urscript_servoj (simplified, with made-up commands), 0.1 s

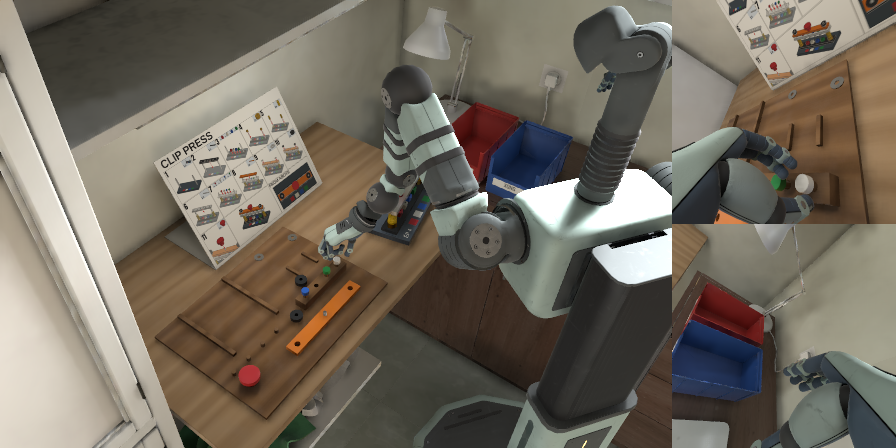R joints 171 67 44 117 79 -12 -45, 428 -350 317, 0 0 -100, 100 0 0, 81, tips 13 -10 103, 18 89 104, 3 90 105, -11 90 102. L joints 136 10 -1 134 42 10 74, 359 375 70, 0 -1 -100, -20 -98 1, 27, tips 13 -19 104, 20 -59 106, 5 -60 105, -9 -33 55. Torso joints 755. Base. Camera -575 668 1091, 69 -21 -69, -30 -95 0
right: servoj([2.9835, 1.1741, 0.7691, 2.0484, 1.3785, -0.2054, -0.7913])
right: rq_move(0)
right: set_thumb([0.013, -0.010, 0.103])
right: set_index([0.018, 0.089, 0.104])
right: set_middle([0.003, 0.090, 0.105])
right: set_ring([-0.011, 0.090, 0.102])
left: servoj([2.3768, 0.1783, -0.0118, 2.3454, 0.7261, 0.1832, 1.2885])
left: rq_move(168)
left: set_thumb([0.013, -0.019, 0.104])
left: set_index([0.020, -0.059, 0.106])
left: set_middle([0.005, -0.060, 0.105])
left: set_ring([-0.009, -0.033, 0.055])
set_torso([0.755])
set_base([0.000, 0.000, 0.0000])

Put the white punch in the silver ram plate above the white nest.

left: servoj([2.3500, 0.1749, -0.0135, 2.3330, 0.7299, 0.1954, 1.3018])
left: set_middle([0.005, -0.059, 0.105])
left: set_ring([-0.009, -0.033, 0.056])
set_base([0.000, 0.000, 0.0001])
